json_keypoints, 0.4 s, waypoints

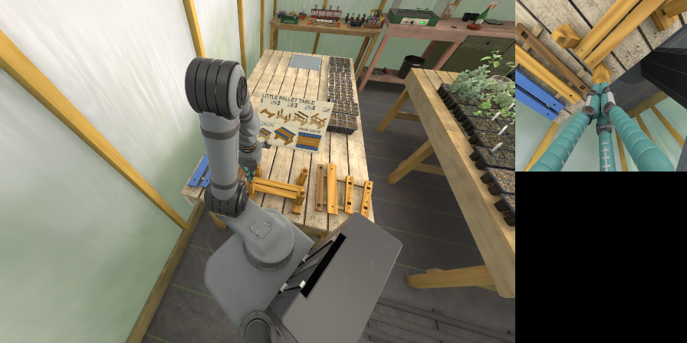R 319 -170 185, 0 0 -100, -87 -50 0, 2. Base. Camera -9 117 834, 41 -42 -81, -72 -70 0
{"arm": {"points": [319.5, -170.4, 304.8, 328.4, -164.9, 184.8, 309.5, -175.7, 184.9]}, "base": [0.0, 0.0, 0.000]}

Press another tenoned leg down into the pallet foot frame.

{"arm": {"points": [320.7, -170.9, 279.0, 328.8, -165.9, 158.9, 311.5, -175.9, 159.0]}, "base": [-0.2, -0.1, 0.000]}
